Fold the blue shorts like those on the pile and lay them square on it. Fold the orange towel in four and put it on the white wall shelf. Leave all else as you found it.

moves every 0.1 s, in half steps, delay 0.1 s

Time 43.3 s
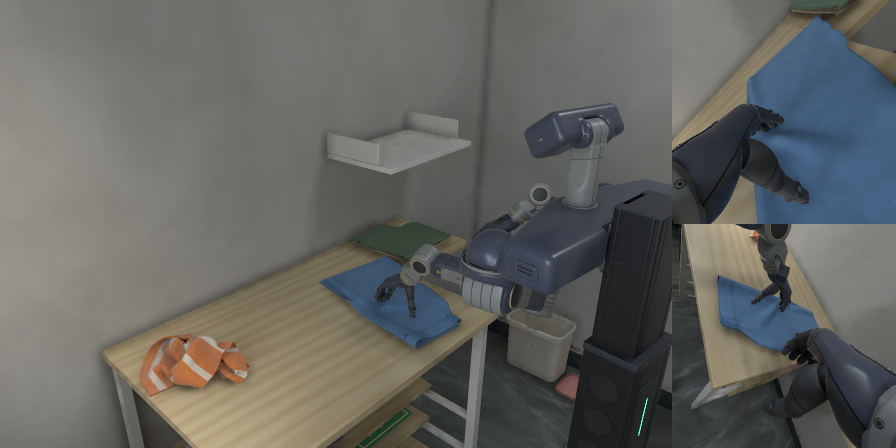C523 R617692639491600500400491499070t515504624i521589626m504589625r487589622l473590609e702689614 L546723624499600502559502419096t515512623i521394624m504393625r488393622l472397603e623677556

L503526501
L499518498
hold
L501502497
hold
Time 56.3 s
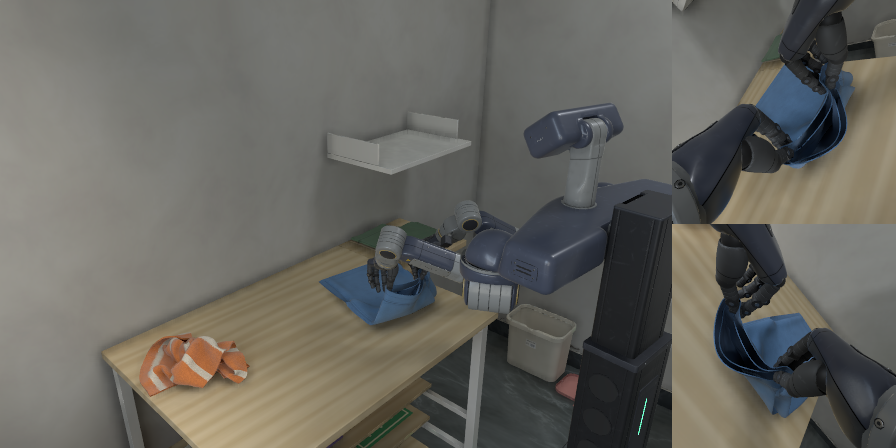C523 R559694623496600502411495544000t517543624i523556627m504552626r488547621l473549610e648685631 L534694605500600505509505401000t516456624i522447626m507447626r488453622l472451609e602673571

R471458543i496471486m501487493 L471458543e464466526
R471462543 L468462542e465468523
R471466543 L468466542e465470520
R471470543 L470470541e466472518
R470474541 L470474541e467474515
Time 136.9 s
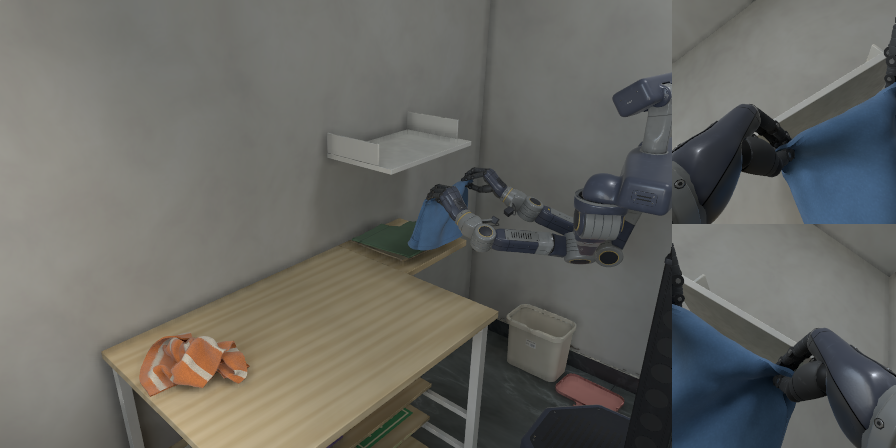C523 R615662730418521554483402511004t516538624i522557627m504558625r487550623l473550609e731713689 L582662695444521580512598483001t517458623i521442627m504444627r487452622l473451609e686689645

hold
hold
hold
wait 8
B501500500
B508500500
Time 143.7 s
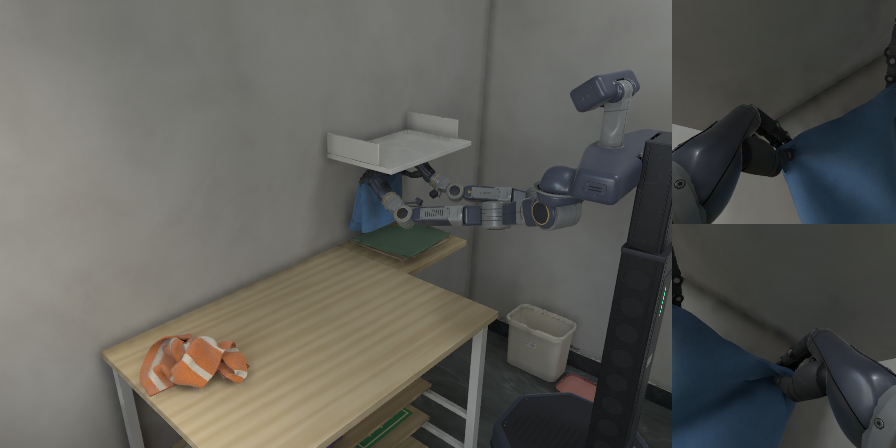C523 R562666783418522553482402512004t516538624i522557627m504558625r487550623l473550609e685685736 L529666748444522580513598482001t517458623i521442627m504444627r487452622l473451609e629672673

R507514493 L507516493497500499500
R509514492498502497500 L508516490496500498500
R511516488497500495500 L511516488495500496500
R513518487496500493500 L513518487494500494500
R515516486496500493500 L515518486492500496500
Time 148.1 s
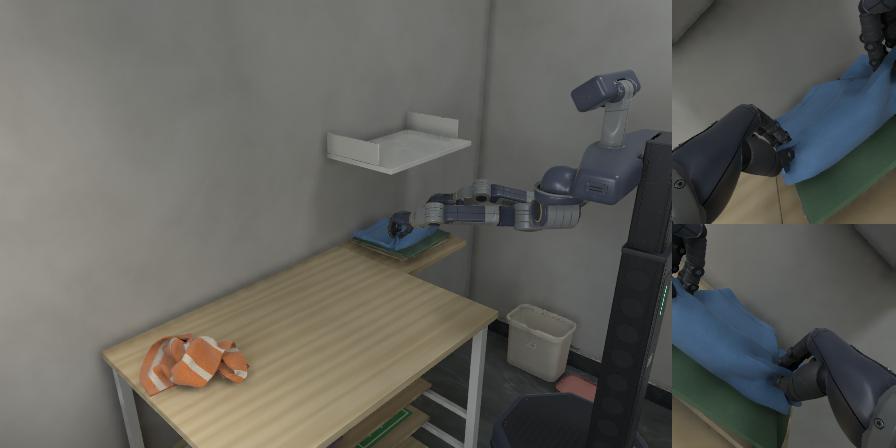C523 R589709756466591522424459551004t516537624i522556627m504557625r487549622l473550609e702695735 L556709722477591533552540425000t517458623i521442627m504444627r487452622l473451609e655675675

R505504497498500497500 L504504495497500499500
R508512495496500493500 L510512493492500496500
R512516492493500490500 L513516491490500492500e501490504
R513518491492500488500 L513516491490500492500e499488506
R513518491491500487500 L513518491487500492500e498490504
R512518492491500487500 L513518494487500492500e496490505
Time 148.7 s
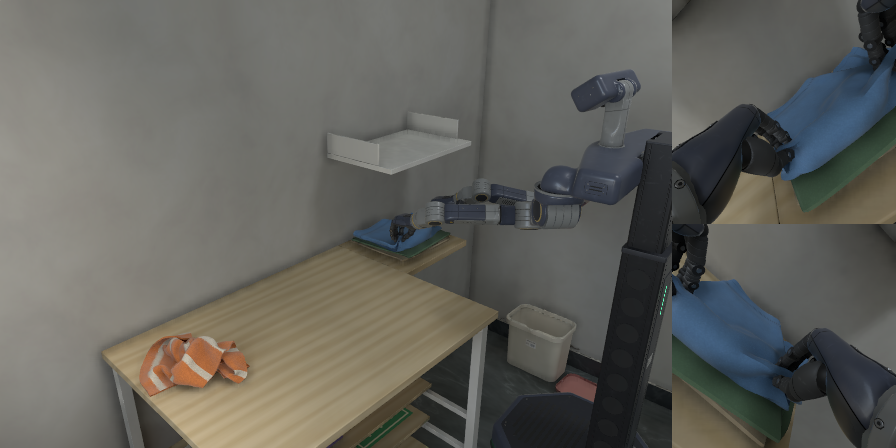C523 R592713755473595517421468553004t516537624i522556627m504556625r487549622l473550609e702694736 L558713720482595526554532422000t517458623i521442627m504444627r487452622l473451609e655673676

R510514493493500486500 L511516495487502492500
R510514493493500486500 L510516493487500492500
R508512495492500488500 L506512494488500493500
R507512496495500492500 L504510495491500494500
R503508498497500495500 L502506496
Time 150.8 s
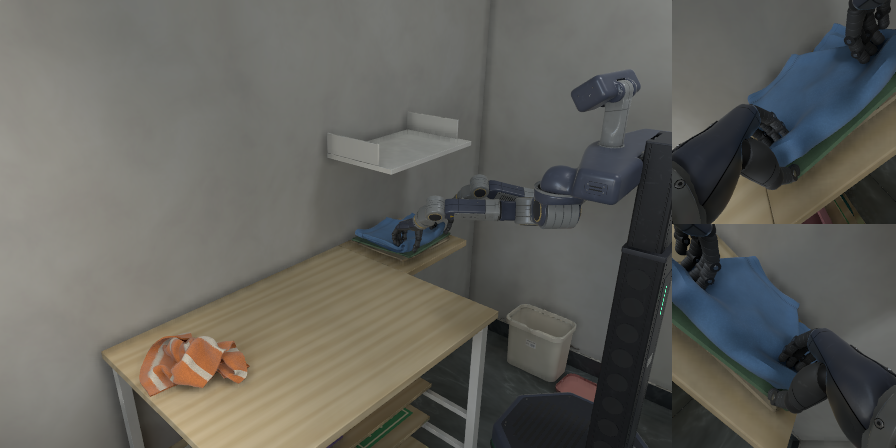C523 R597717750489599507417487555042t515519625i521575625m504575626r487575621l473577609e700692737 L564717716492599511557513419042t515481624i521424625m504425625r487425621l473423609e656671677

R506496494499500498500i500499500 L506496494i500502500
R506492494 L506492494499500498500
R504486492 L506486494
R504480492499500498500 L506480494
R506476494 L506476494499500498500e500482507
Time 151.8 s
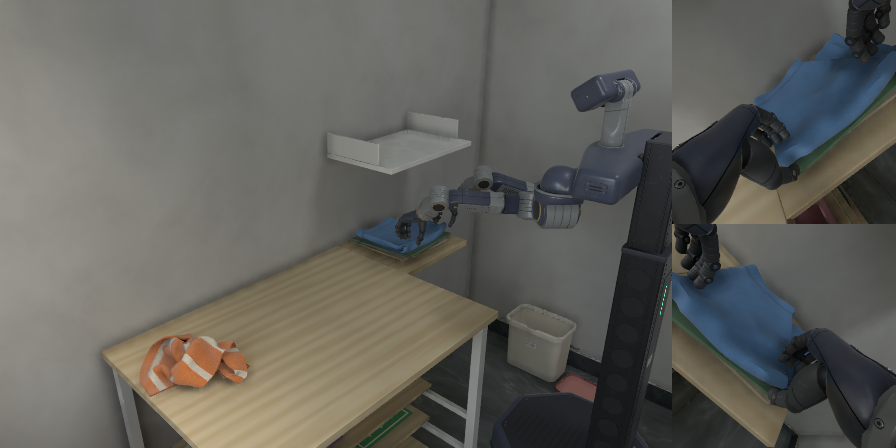C523 R600707747491599506417489555041t515519625i521574625m504574626r487575621l473577609e699689740 L567707713493599509556511418040t515481624i521426625m504425625r487425621l473423609e659666678

R520472480502500503500 L520472480504500502500
R524470475502500503500 L525470476504500502500
R527468472502500503500 L526468474504500502500e523490499
R528468470502500503500 L528468470e522486500
R531468467502500503500 L531468467503500501500e525490498
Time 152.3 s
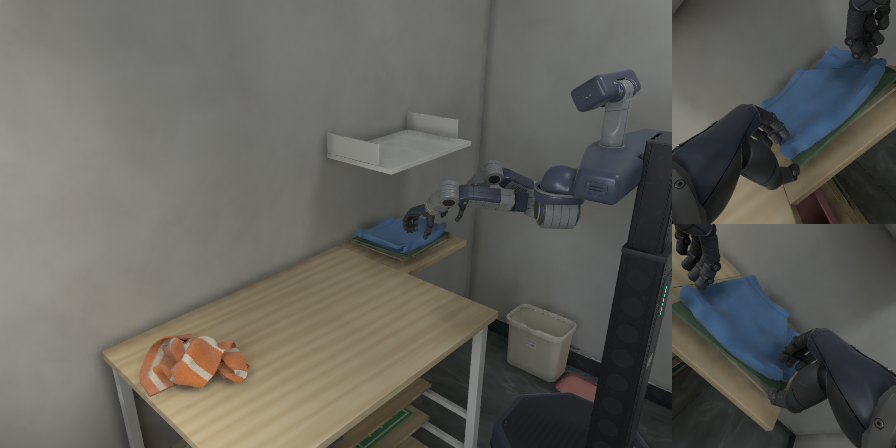C523 R607699741487599508418485554041t515519625i521574625m504574626r487575621l473577609e702690740 L574699707491599512556515419040t515481624i521425625m504425625r487425621l473423609e665664678

R535466465 L535466465504500502500e530494495
R533466466503500501500 L533466466e528492496
R519478478 L521478477501500502500
R506492491
R499498498500500500500
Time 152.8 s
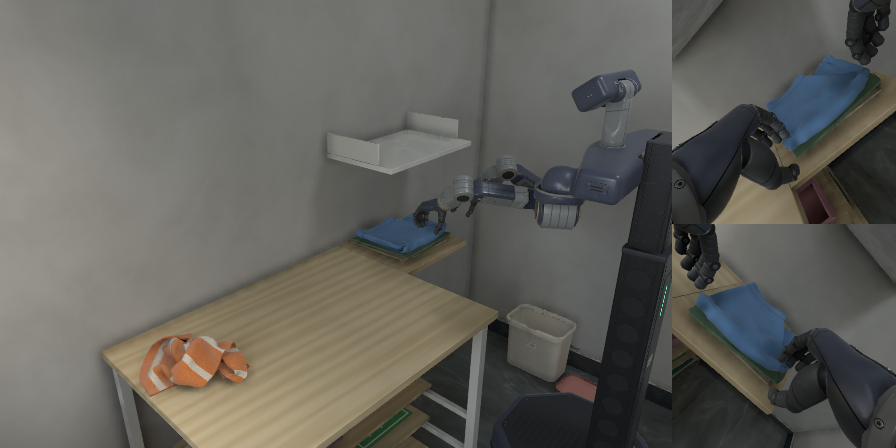C523 R613692735486599510418483554041t515519625i521574625m504574626r487575621l473577609e702690740 L580692700489598515556518419040t515481624i521425625m504425625r487425621l473423609e671663676

R499500498
hold
hold
hold
Lt504498501i500496500
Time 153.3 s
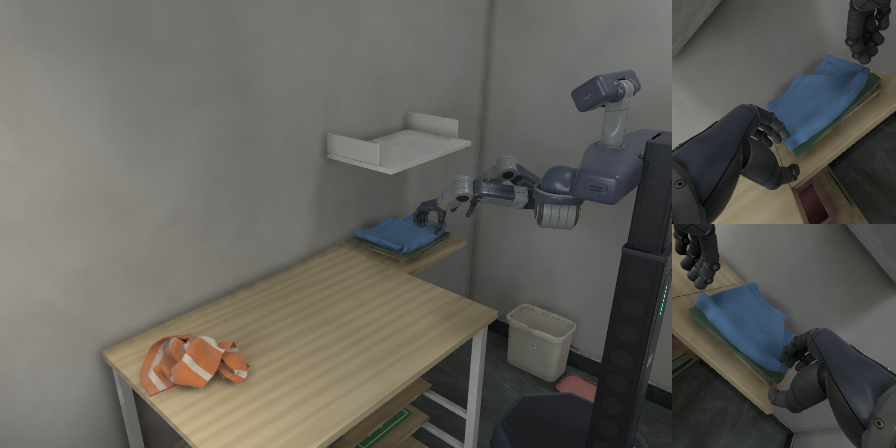C523 R613693735486598510418483554041t515519625i521574625m504574626r487575621l473577609e702690740 L580693700490598514556518419040t515481624i521425625m504425625r487425621l473423609e671663676

Lt529484498i501481499m500487503r500495501l500499500
Lt549463486i503459492m499462501r499480501l497490499
Lt549443468i505443478m500440490r498458496l493477494
Lt522435456i505452475m500441479r496446484l490464484
Lt493446460i503475483m501464481r497457481l491466480
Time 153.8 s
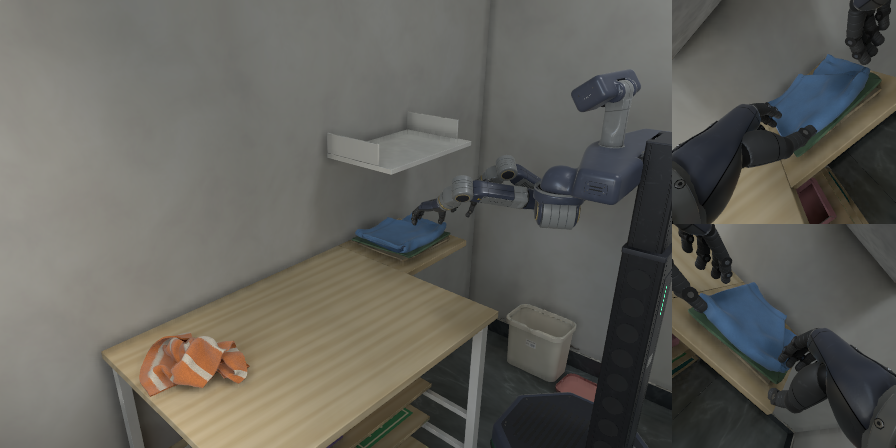C523 R613693735486598510418483554041t515519625i521574625m504574626r487575621l473577609e702690740 L580693701490598514556518419044t573427597i525368608m504368619r485385619l466401604e671663677

Lt488471478i501492493m501485489r498476485l495480486
Lt487488492i500495494m500491492r499490492l498492493
Lt493496499r499492493l499495495
Rt504502500i500504500m500501500 Lm500494494r499494494
Rt528515498i501519499m500512502r500505501l500501500 Lt498499500
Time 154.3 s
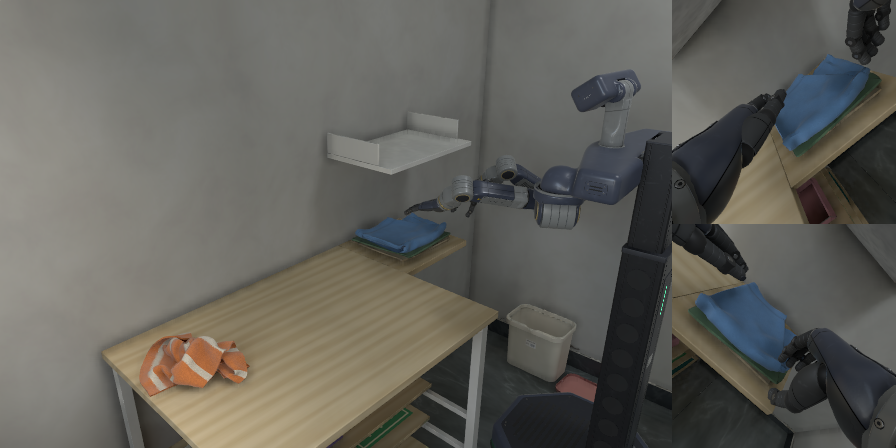C523 R613693735486598510418483554041t516519625i521575625m504575626r487575621l473577609e702690740 L580693701490598514556518419029t556396575i526357597m504348603r482356599l461378586e671663677

Rt548537486i503542492m500531502r499520501l497509499 Lr500499498
Rt549556469i505558478m500564487r497542496l493523494 Lt501500500
Rt523565456i504548475m500563477r496555484l490533487
Rt495554459i502524484m500539481r497544481l491534480 Lt501500500
Ri501508493m500514490r498524484l495521485 Lt499500500
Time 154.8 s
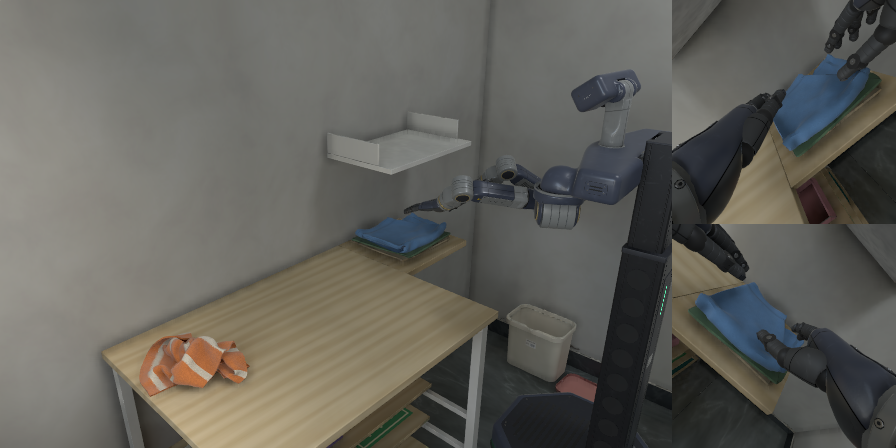C523 R613693735486598510418483554037t569590583i526639603m504645610r483631610l463610597e702690740 L580693701490598514556518419030t557397575i526356596m504346602r482355597l461377586e671663677

Rt488513491i501504495m500507494r499510491
Rt494504499m500506494r499507492l499506494 Lt499500500
R497502499501500502500i500503496m500505495r500506494 L498504501
R492510505502500503500t498500501 L493510507504500502500
R486516512503500505500t499500500 L486516512507500503500
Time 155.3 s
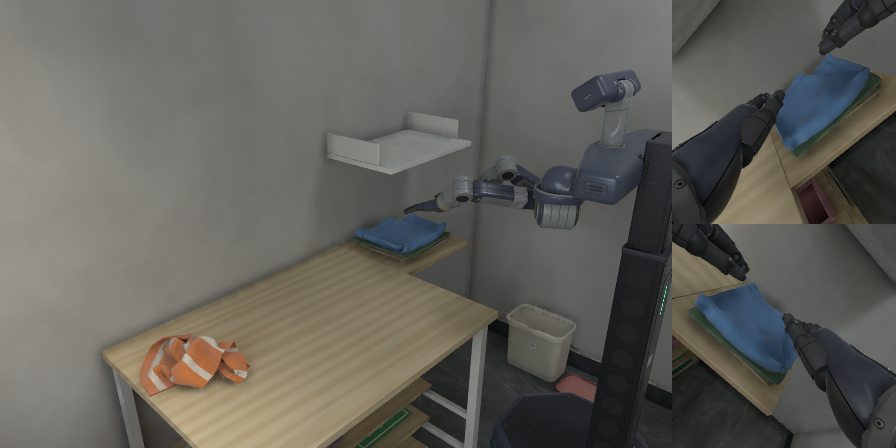C523 R612694736484598510418481554029t556604575i526641601m504653602r483645597l461623585e703691739 L579694702489598515556519419030t555396575i526356596m504346602r482355597l461377586e671664676

R483520514504500507500i500499500 L484520513507500503500
R482522512504500507500i500503496 L484522515508500504500
R480526513504500507500 L482524517509500506500
R481526515505500508500e514512493 L482526517509500506500
R481528515507500510500e516512492 L482530517509500506500
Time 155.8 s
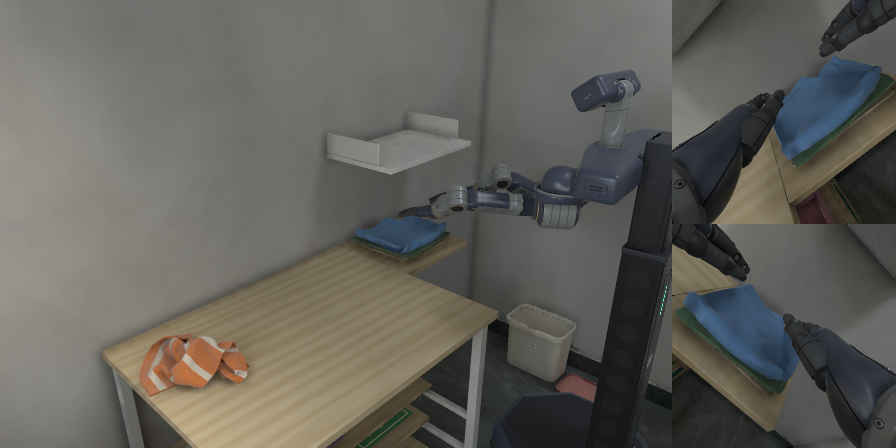C523 R606700740478597514419474553029t556603575i526641600m504653602r483645597l461623585e706695737 L574700707485596522555527421030t555396575i526356596m504346602r482355597l461377586e669669675

R481530515507500510500i501503496 L483532518509500506500
R483532514507500510500i500499500 L484532515510500508500e495522492
R484534513507500510500i501503497 L485532514510500508500
R484534513507500510500 L487532513510500508500
R486534512507500510500 L486534512510500508500
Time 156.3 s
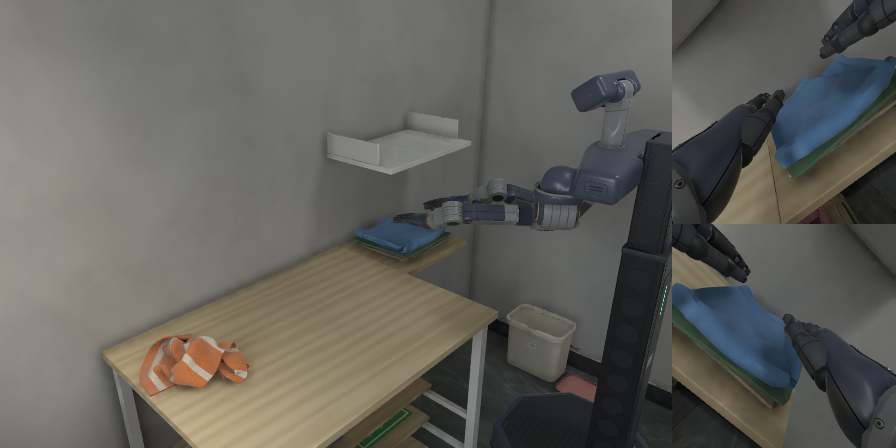C523 R601709745470593520422464551029t556603575i527641600m504653602r483645597l461623585e710700732 L569709712479593530553537423030t555396575i526356596m504346602r482355597l461377586e667676672

R487536509507500510500i500500499 L488536510509500506500
R488536508505500508500i500500499 L489538509508500504500
R491536508504500507500 L491536508507500503500e491520489
R493536507503500505500i500503496 L492536505505500504500
R494534506503500505500 L493534504505500504500
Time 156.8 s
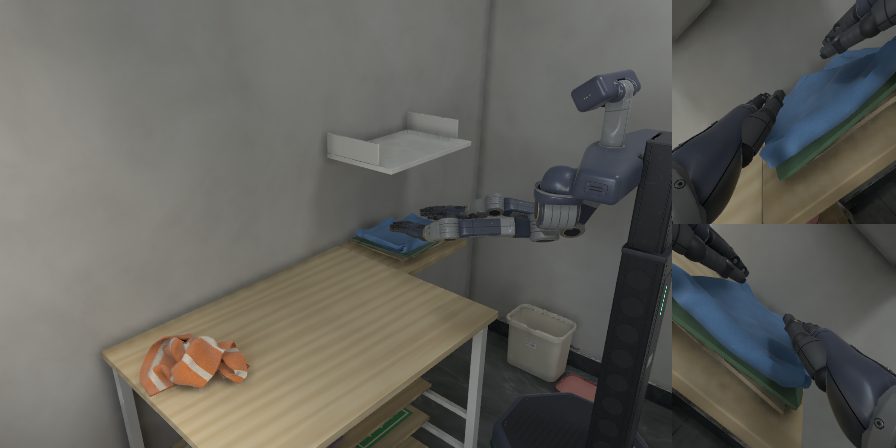C523 R598719748463590524425456550028t556603575i526640601m504653602r483645597l461623585e713704727 L566719715475590536551544426030t555396575i526356596m504346602r482355597l461377586e666683668

R497532502 L497532502504500502500
R502532496502500503500e507508488 L501530497
R506528491e510510486 L506528491501500502500
R511526488 L513526487
R513522487 L515524486
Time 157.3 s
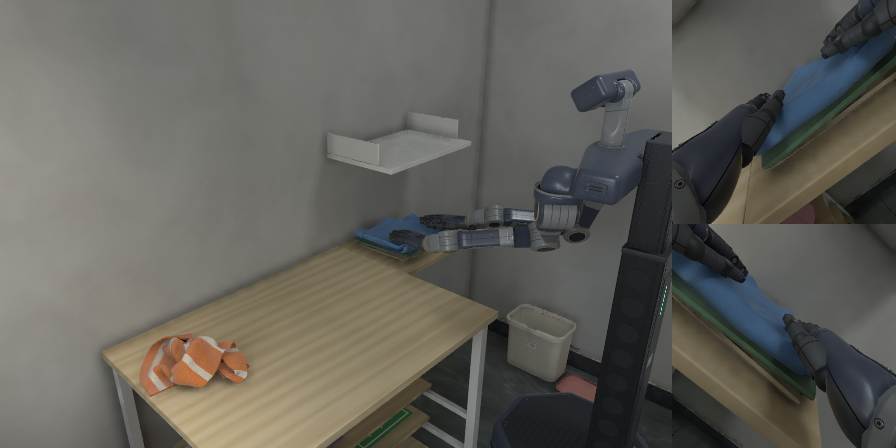C523 R598728747461589525426454549029t556603575i526640601m504653602r483645597l461623585e716707722 L567728714474589538550546427030t555396575i526356596m504346602r482355597l461377586e666689664

R511518488 L511520488
R510516489 L508516490
R507514493 L507516493e504502495
R506514494i501503496 L507512496
R506512494i500500499 L505510497
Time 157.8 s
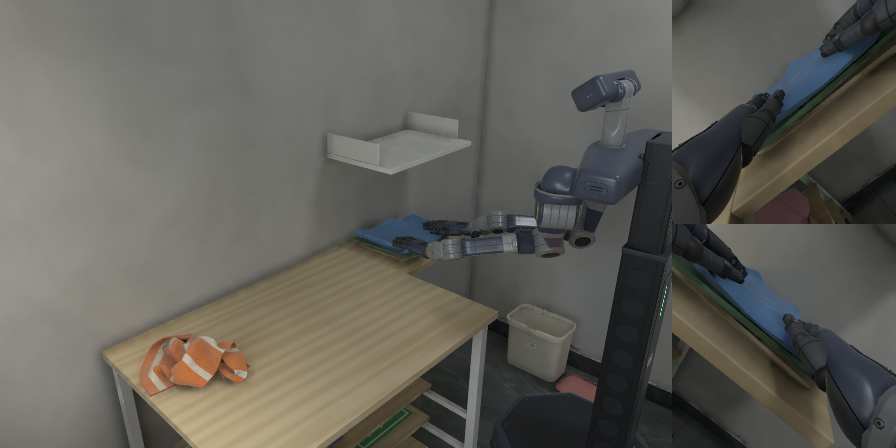C523 R600733745461589525426454549029t556603575i526641600m504653602r483645597l461623585e718709717 L569732712474589538550546427030t555396574i526356596m504346602r482355597l461377586e668691661

R504506495i500499500 L504508495
Ri501503495
Ri501505493 L501500497
Ri501505492
Rt500501500i500501496
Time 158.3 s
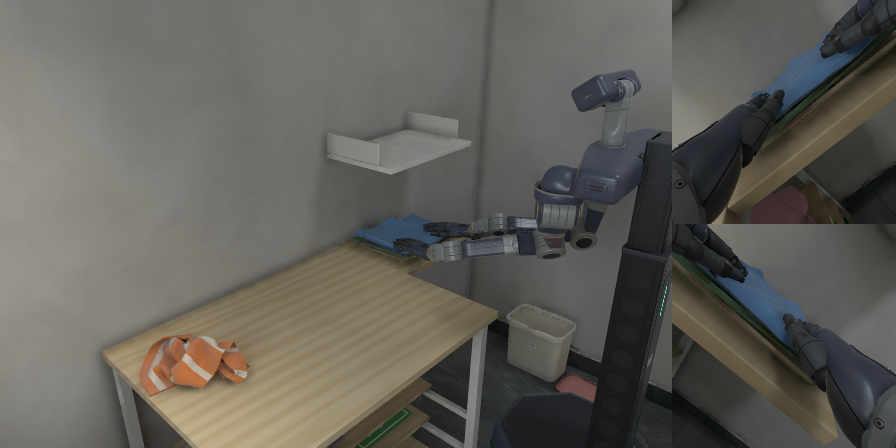C523 R601733745461589525426454549030t556604574i527642598m504653602r483645597l461623585e719710716 L569734712474589538550546427030t555396574i526356596m504346601r482355597l461377586e668691660

Ri501501496
Ri500500498 Lr500500501
Rt501500500i500501500
R500500500t499500500i500498503
R500502500t499500500i500499502 L502502499
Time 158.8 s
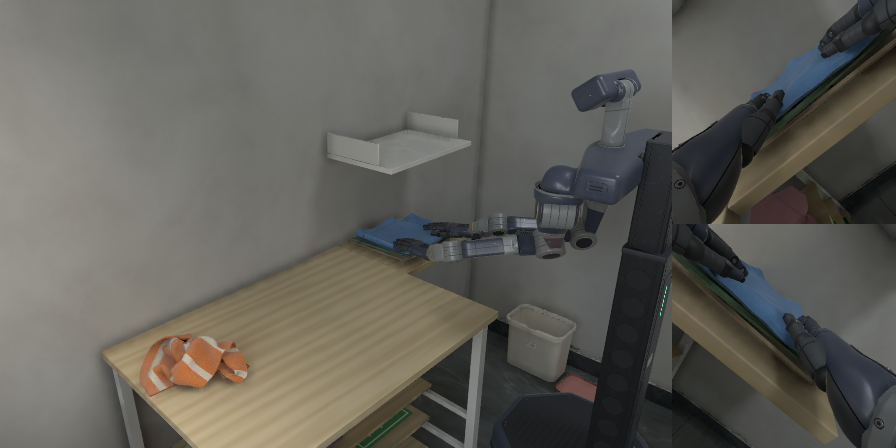C523 R601734745461589525426454549030t557604574i527644596m504653602r483645597l461623585e719710716 L569734712474589538550546427030t555396574i526356596m504346601r482355597l461377586e668692660

R502504499 L502504499
R501504497i500501499 L501506497
R502504499 Lr501500499
Rt501500501 L499504498500500500500m500501501r501500499
Li501501501r500500499
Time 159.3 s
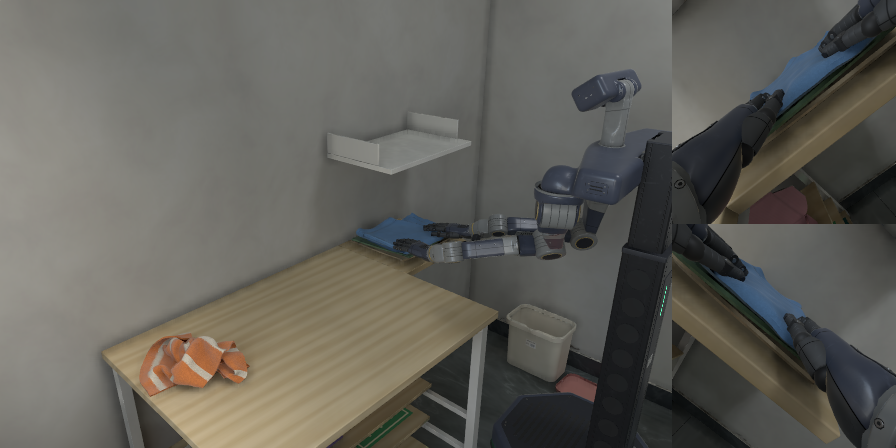C523 R601734745461588525426453549030t555604574i527644596m504654602r483645597l461623585e719710716 L569734712474589538550546427030t555396574i526356596m504346601r483356599l461377586e668692660

Rt500499501i500500501 L502502499t499500500r500501499
Rt500499501 Lt498500500r500501498
Lt498499500
R499498498m501499500 L501500497t497499501r500498495
R501484497i500500499 L501486497t496499501r500498495
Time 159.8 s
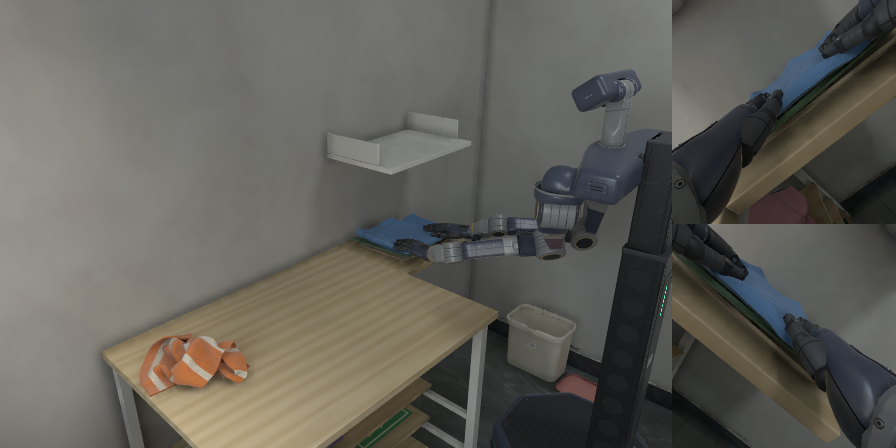C523 R601734745461589525426453549030t555604574i527644597m504654602r483645597l461623585e719710716 L569734712474589538550547427029t554395574i527356596m504346602r483356597l461377586e668692660

R501468497i500501499 L501470497t497500501i500501501m500501501r500497497
R501456497499500498500i500500499 L502458499t499500501i500500501r500499500
R502450496t500501500i500499501m500501500e490486533 L503450498499500498500t504501500r499498500e502472525
R507446493497500495500e490482535 L507446493495500496500m500499500r500501502e505464530
R515446486495500492500 L513446484491500494500t503501500i500499499r500502503e509462528
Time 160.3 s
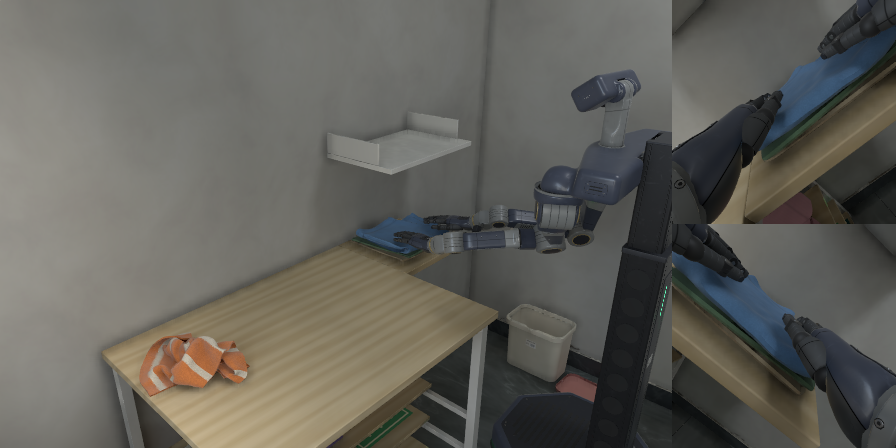C523 R602723744463590524425456550030t557603575i527643597m505654602r483645597l461623585e717707722 L570723711475590537551544426029t554396575i527356597m504347602r482353594l461377586e669686665

R522444476493500490500t500500499 L523444477490500492500i500498498e514462522
R530444469495500489500t499501500 L531444470490500492500m500499499r500501502e519462518
R531444467495500489500t500501500 L533444466488500493500m500499498
R531446467492500488500t498501500 L533446466488500493500
R530448466492500488500t501500500 L531450467490500492500
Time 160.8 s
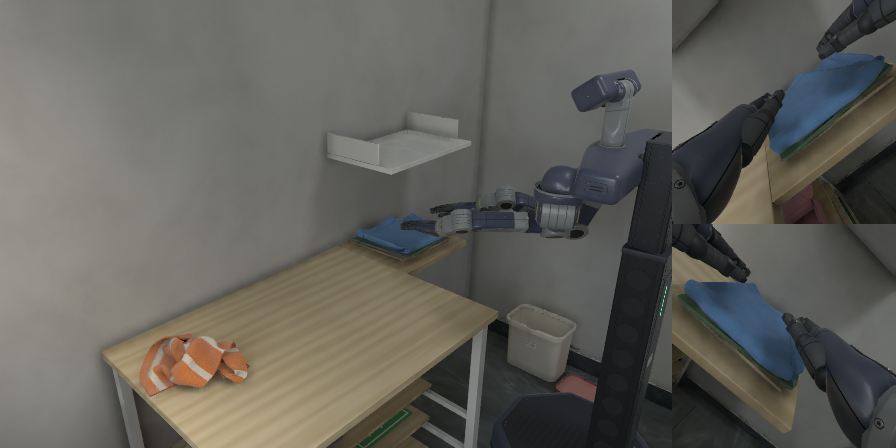C523 R609709737472594518421467552030t556604574i527643597m505654602r483645597l461623585e714704727 L578709703481594527553533422030t555396575i527356596m504347603r482355597l461377586e675677669

R531452467492500488500t499500500 L530452469490500492500m500499498
R531456467493500490500t499500500 L532456469490500492500e513464513
R531458467493500490500 L532458469490500492500
R531462467493500490500t500500501e475476524 L530462469491500494500
R528466470495500492500 L528468470491500494500m500497497
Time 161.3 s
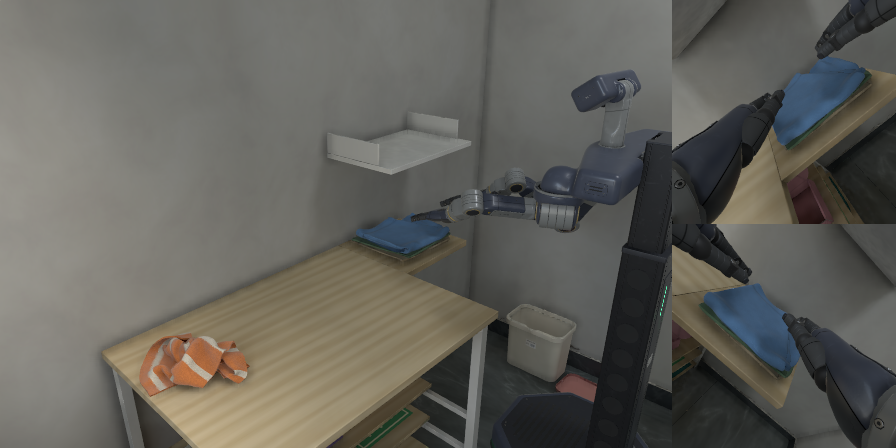C523 R618697728481597512419478554030t556604574i527643597m505654602r483645597l461623585e708699733 L587697695487597519556523420029t555396575i527356596m504349605r482355597l461377586e679669671

R525472472496500493500t499500500 L526474474492500496500
R521478477496500493500t500500499 L522478479495500496500m500497496
R513488487 L513486487m500498497
Lm500500499
R499498498 Lm500501501
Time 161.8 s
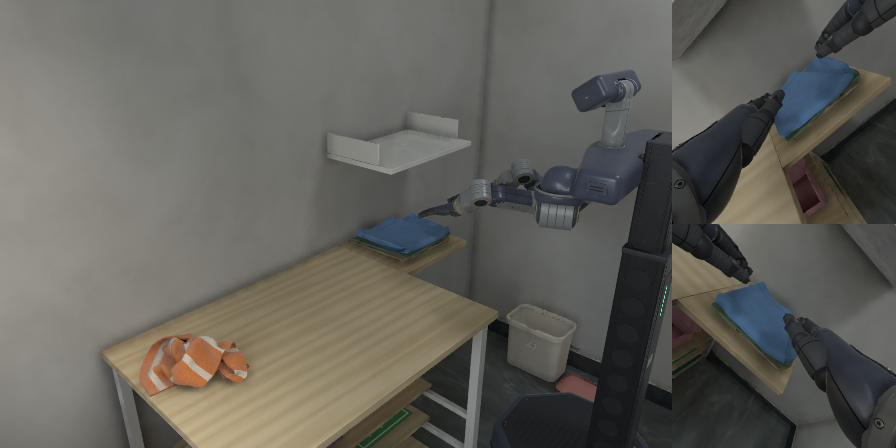C523 R623693723485598509418483555030t556604574i527643597m505654602r483645597l461623585e704696735 L591693690490598515556518419030t555396575i527356596m504346601r482355597l461377586e681666671

R499498498 Lm500501501
Lt501500500i500501501
Lt511508504i499505506m500502503
Lt523533520i497516515m500512511r501506506l500501501
Lt514562538i495525520m500529519r503518515l503506506
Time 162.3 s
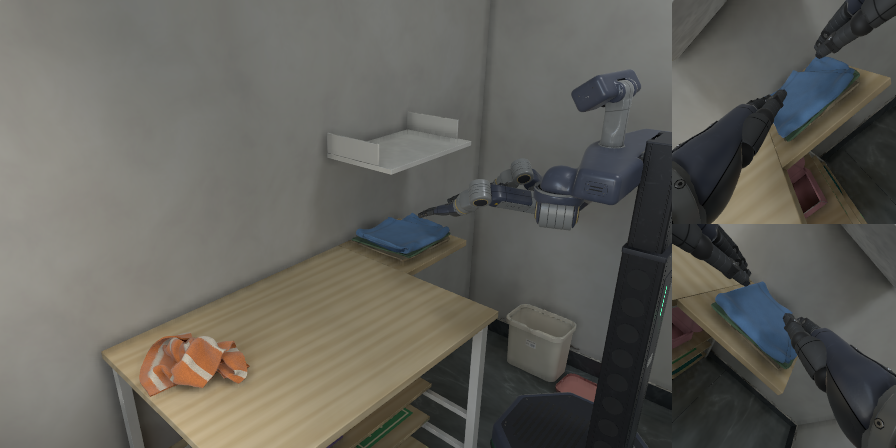C523 R623692724485598509418483555030t556604574i527643597m505654602r483645597l461623585e704696735 L591693691490598515556518419034t566404580i526362603m504349606r482356598l461377586e681666672

Lt481586546i495527519m499536519r504524518l507510511
Lt442588532i497518511m499534512r504529517l509512512
Lt448559514i499514507m500521505l509514512
Lt464532499r501514506l505509507
Lt485512497
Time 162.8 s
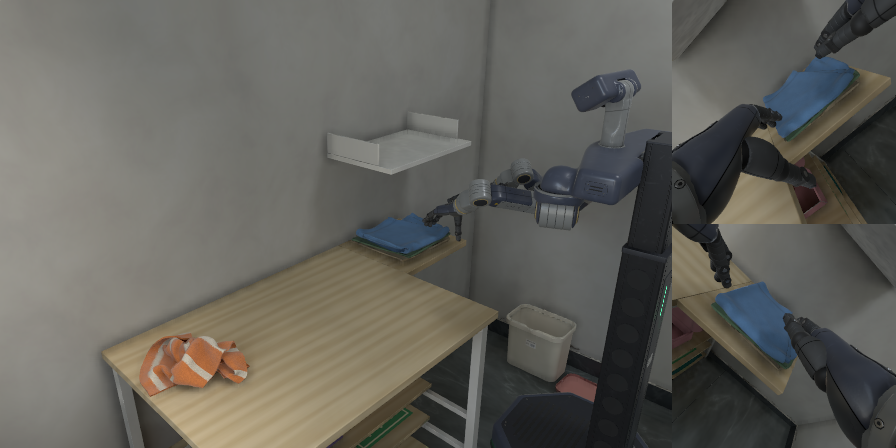C523 R623692724485598509418483555030t556604574i527643597m505654602r483645597l461623585e704696735 L591693691490598515556518419096t522507625i521392623m504393625r487390621l471395601e681666672

Rt500500501 Ll501501501
Rt510493505i499496505m499497502
Rt522468521i497485515m499487512r501494506l500499501
Rt514437538i496476520m499470519r502483514l503494507
Rt481414545i495468521m500468517r503477518l507490511
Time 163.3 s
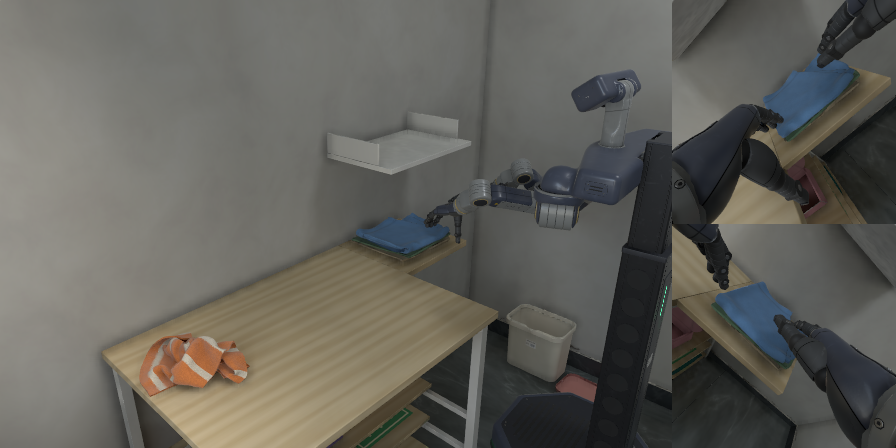C523 R623692724485598509418483555044t576577592i524630610m504640613r484639604l461622587e704696735 L591693691490598515556518419096t515513623i521394624m504394625r487393622l472396602e681666672

Rt442412531i497477513m500467512r504474516l510484514
Rt449441513i498486507m500480505r503481510l508488510
Rt463469500r502484506
Rt487488497l502496503
Rt493496498
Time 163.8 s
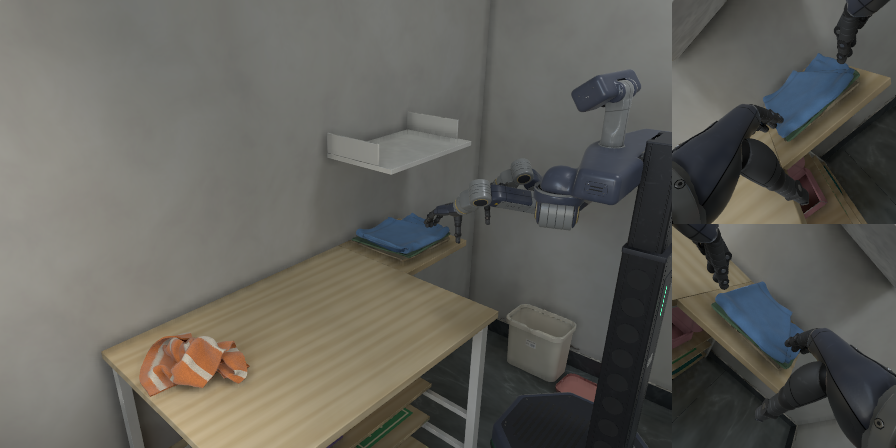C523 R623692724485598509418483555096t518489624i521607624m504607625r488608621l471604602e704696735 L591693691490598515556518419096t515513623i521394624m504394625r487393622l472396602e681666672

Rt497498499m500499500 B496504500
B488514500
B478525500
B470534500
L500496486502500499500 B464540501
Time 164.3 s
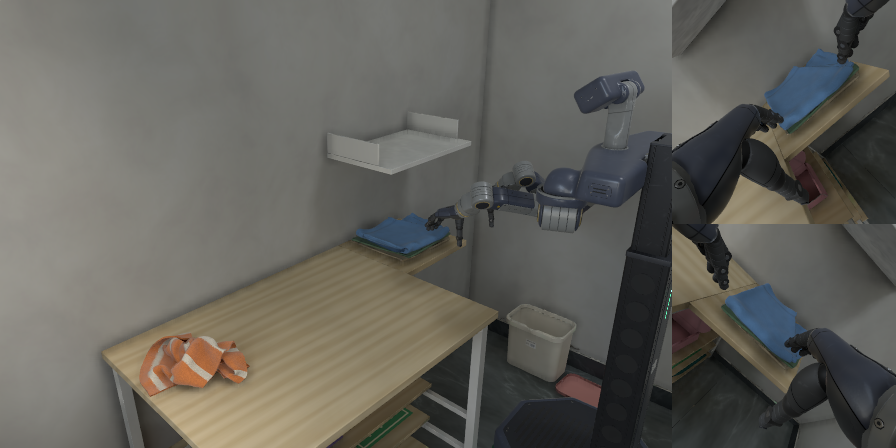C523 R623693711485599509418483555096t515487623i521606624m504606625r488607621l472604602e703696722 L591693678490598514556518419096t515512623i521394624m504394625r487393622l472396602e680666659

B462544501
B462543500
B465539500
B471533500
B479524500
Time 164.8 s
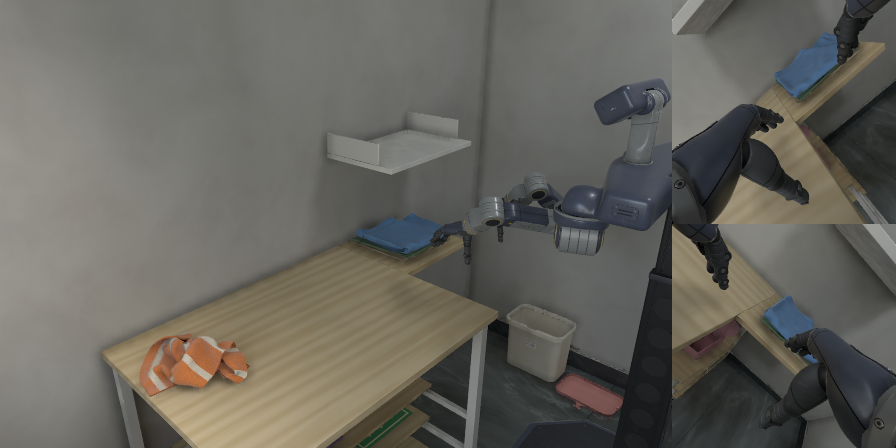C523 R622692681485598510418483554096t515487623i521606624m504606625r488607621l472604602e703696693 L591692648490598515556518419096t515512623i521394624m504394625r487393622l472396602e680666630

B488514500
L502502506 B497506501
B501508501
B502518502
B502531503
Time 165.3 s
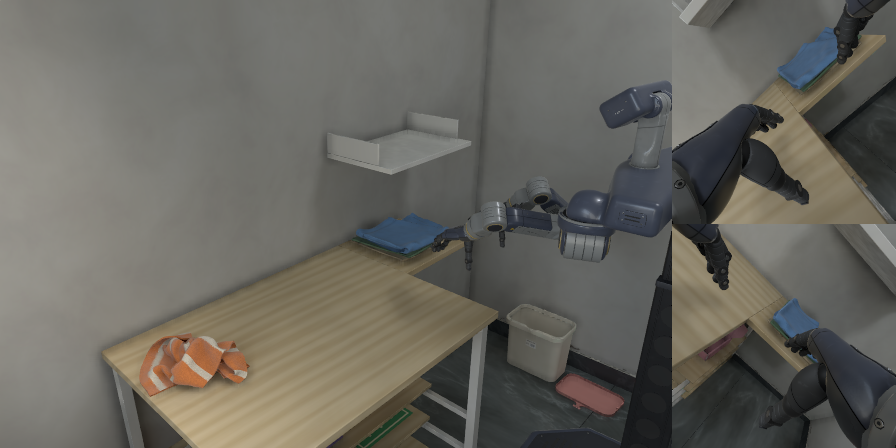C523 R620693676485599509418483554096t515487623i521606624m504606625r488607621l472604602e700696686 L588693643490599514556517419096t515512623i521394624m504394625r487393622l472396602e677666622

B503542505
B503551506
B503557506
B504561506
L503498501 B504564507
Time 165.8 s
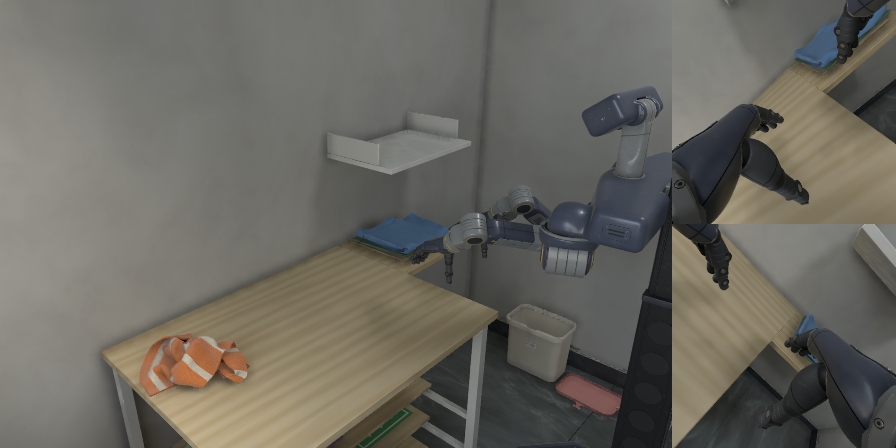C523 R597692652485598509417483552096t515487623i521606624m504606625r488607621l472604602e678696666 L566693619490598514558517421096t515512623i521394624m504394625r487393622l472396602e656666602

B504565507
B504565507
B504563507
B504558507
B503552506
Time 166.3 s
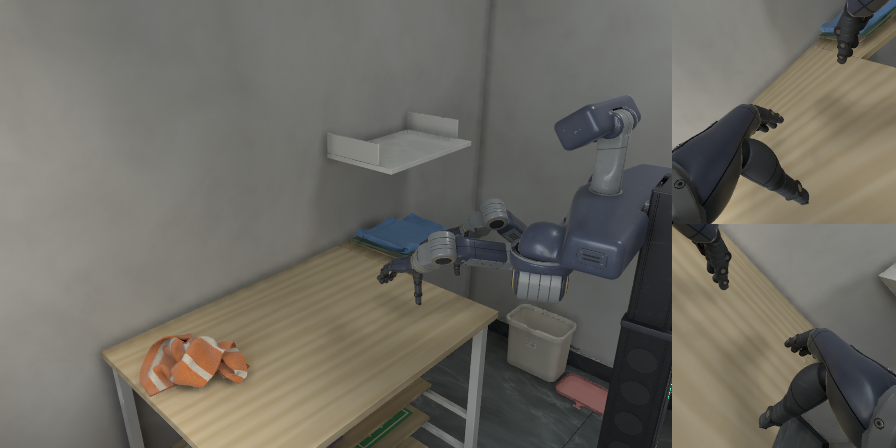C523 R570692625485599509415483550096t515487623i521606624m504606625r488607621l472604602e651696641 L541693590490598514560518422096t515512623i521394624m504394625r487393622l472396602e631666577

B503544505
B502535504
B502525503
B501515501
B501506501
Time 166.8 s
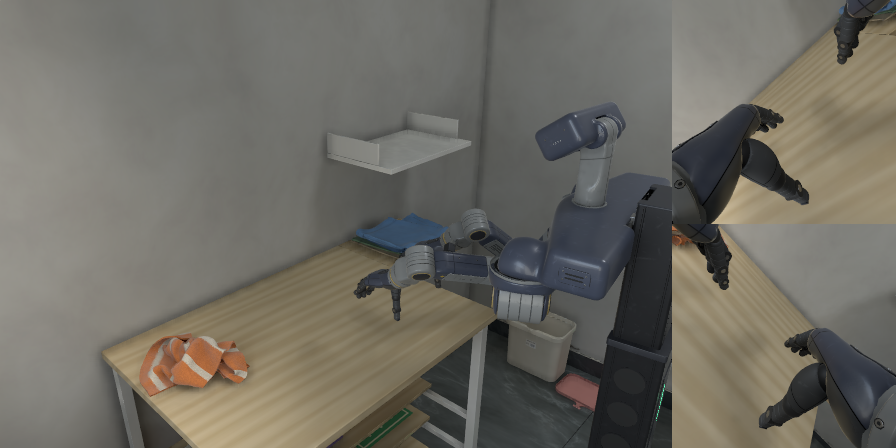C523 R557692611485599509415483549096t515487623i521606624m504606625r488607621l472604602e638696628 L528693576490598514561518423096t515512623i521394624m504394625r487393622l472396602e619666564

B503506501
B508514502
B514525503
B518534505
B522542506
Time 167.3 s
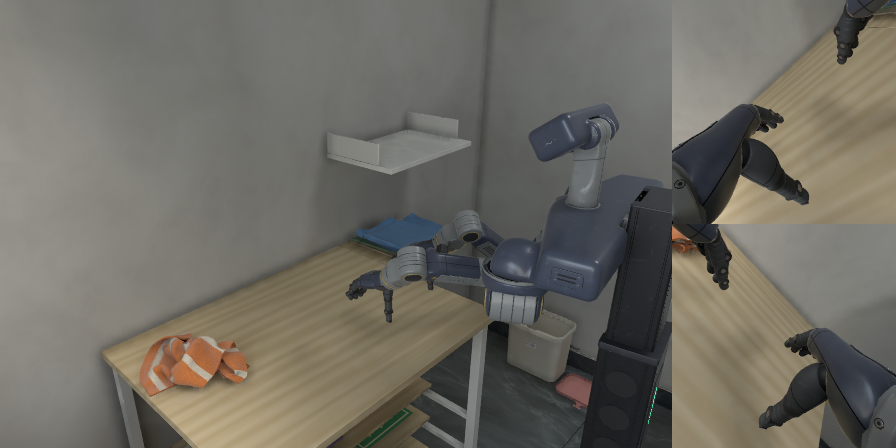C523 R547692606484598508414483548096t515487623i521606624m504606625r488607621l472604602e627696624 L518693571489598514562518424096t515512623i521394624m504394625r487393622l472396602e608666559

B525548507
B528552507
B530555508
B531558508
B531560509
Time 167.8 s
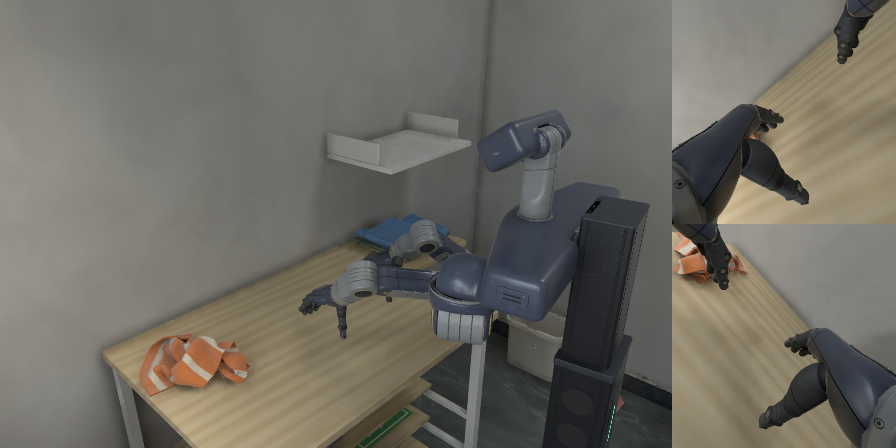C523 R515692590484598508413483546096t515487623i521606624m504606625r488607621l472604602e594696610 L487693554489598513564517425096t515512623i521394624m504394625r487393622l472396602e577666545

B531559509
B530557508
B528553507
B526549507
B523543506
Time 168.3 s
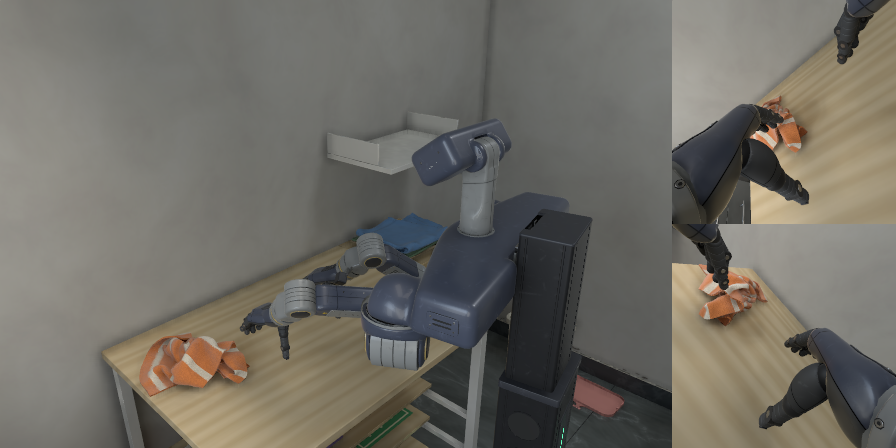C523 R481692572484599507411483543096t515487623i521606624m504606625r488607621l472604602e560696594 L454693535489598513567517427096t515512623i521394624m504394625r487393622l472396602e546666528

B519535505
B515527504
B510519503
B505510501
hold
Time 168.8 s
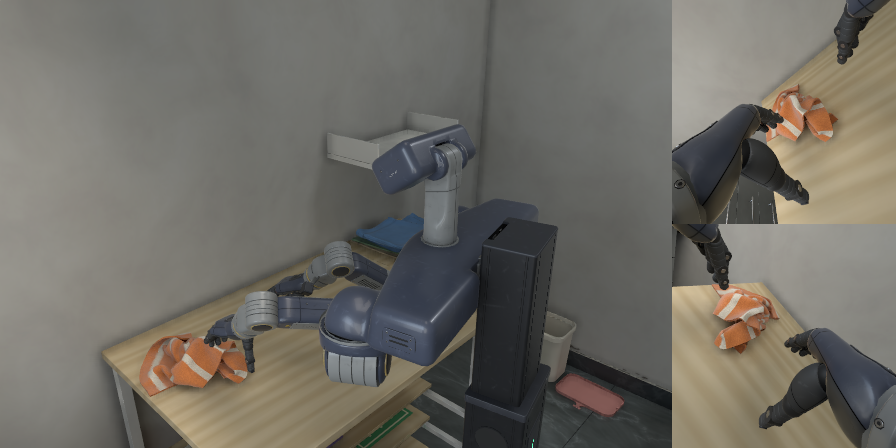C523 R466693563485599507411483542096t515487623i521606624m504606625r488607621l472604602e546696587 L440693526489598513567517428096t515512623i521394624m504394625r487393622l472396602e532666521

hold
hold
hold
hold
hold
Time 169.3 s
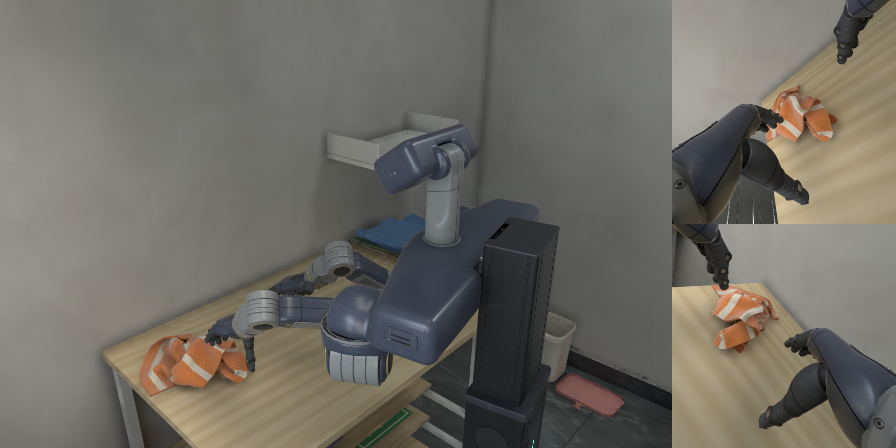C523 R467692564484598507411483542096t515487623i521606624m504606625r488607621l472604602e546696587 L441693527488598513567517428096t515512623i521394624m504394625r487393622l472396602e532666521

hold
hold
hold
hold
hold
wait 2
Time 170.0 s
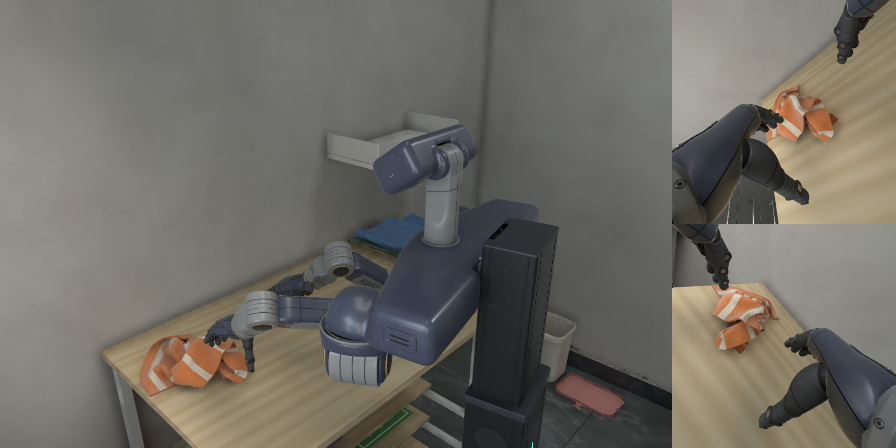C523 R467692564484598507411483542096t515487623i521606624m504606625r488607621l472604602e546696587 L441693527488598513567517428096t515512623i521394624m504394625r487393622l472396602e532666521

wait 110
L498500497t500499500i500503501m500501500r500501500
L483500489504504502500t500491501i500513501m500509500r500509500l500507504
L467500483508510504500t500485501i500516501m500512500r500512500l500509505
L454502480511514505500t500486501m500512500r500511500l500509504
L447506477513516506500t500494500m500505500r500509500l500504502
L442508478514518507500t500496500m500505500r500505500l500502501e403502506
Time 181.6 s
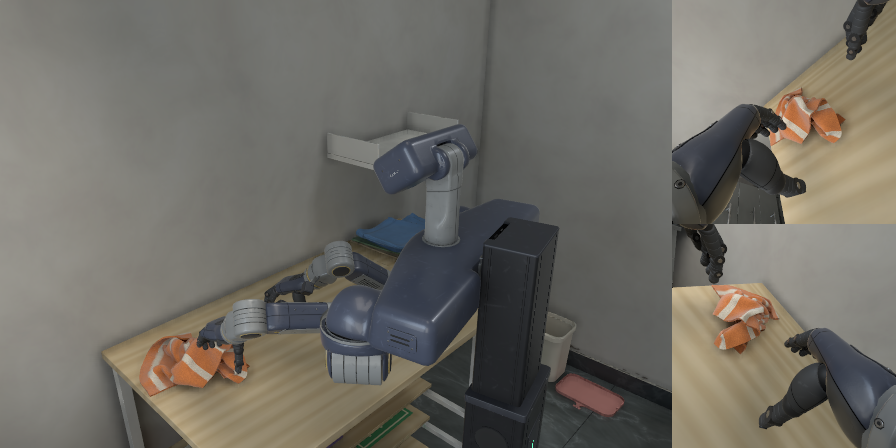C523 R467692564484598507411483542096t515487623i521606624m504606625r488607621l472604602e546696587 L433693524487597520561524424075t515498624i521410625m504406625r487405622l472405607e516668524

L440510477514518507500t500495500i500502500m500501500r500504500l500503501
L436512480514520507500t500491500i500505500m500502500
L436516482517522508500t500500501i500501500m500502500
L435520488518522510500t500502500i500499500l501501501
L436524490518522510500t500504500l501500500e413506469
